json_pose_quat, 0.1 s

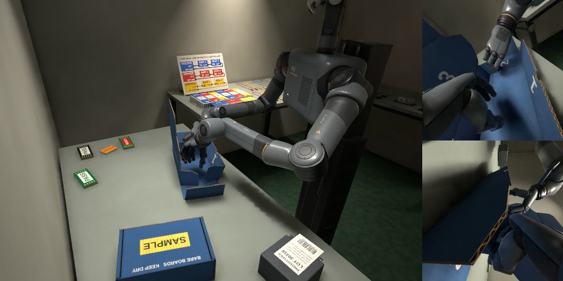R 579 -152 51, 81 7 -58, 3 99 15, 0, tips 16 38 107, 24 51 109, 6 44 64, -13 42 57. L 538 4 64, 0 1 -100, -53 85 1, 44, tips 17 -16 123, 26 -77 124, 6 -77 124, -15 -78 121. Base. Camera 663 916 644, -18 -87 -46, -98 19 3
{"right": {"position": [0.579, -0.152, 0.051], "rotation": [0.455, 0.046, 0.887, 0.060], "gripper": 0.000, "thumb": [0.016, 0.038, 0.107], "index": [0.024, 0.051, 0.109], "middle": [0.006, 0.044, 0.064], "ring": [-0.013, 0.042, 0.057]}, "left": {"position": [0.538, 0.004, 0.064], "rotation": [0.000, -0.274, 0.962, 0.004], "gripper": 0.044, "thumb": [0.017, -0.016, 0.123], "index": [0.026, -0.077, 0.124], "middle": [0.006, -0.077, 0.124], "ring": [-0.015, -0.078, 0.121]}, "base": [0.000, 0.000, 0.000]}

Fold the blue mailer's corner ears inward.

{"right": {"position": [0.580, -0.153, 0.045], "rotation": [0.452, 0.046, 0.889, 0.056], "thumb": [0.022, 0.059, 0.092], "index": [0.022, 0.030, 0.091]}, "left": {"position": [0.533, 0.015, 0.103], "rotation": [0.029, -0.233, 0.972, -0.001], "gripper": 0.045, "ring": [-0.016, -0.077, 0.121]}}
